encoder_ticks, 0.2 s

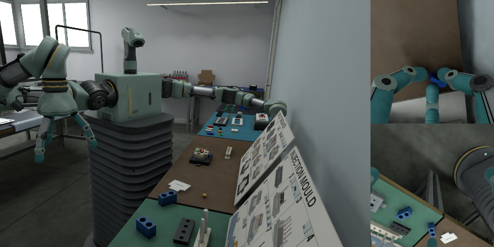R joints 155 86 -126 114 -136 150 30, 314 -477 241, 0 0 -100, -49 87 0, 142, tips 0 -82 147, 71 41 147, -71 41 147. L joints 84 44 -90 54 -116 95 20, 616 407 20, 5 -8 -100, 78 63 -1, 17, tips 0 17 147, 15 -8 147, -14 -8 147. Torso joints 317. Base. Camera 958 -755 485, -59 76 -26, 78 62 4
3807,3025,610,3351,503,3753,2385,142,0,-82,147,71,41,147,-71,41,147,2999,2544,1021,2662,731,3134,2278,17,0,17,147,15,-8,147,-14,-8,147,317,0,0,2048

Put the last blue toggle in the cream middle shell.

3808,3025,610,3351,503,3753,2385,142,0,-82,147,71,41,147,-71,41,147,2995,2543,1022,2661,731,3130,2280,17,0,17,147,15,-8,147,-14,-8,147,317,0,0,2048
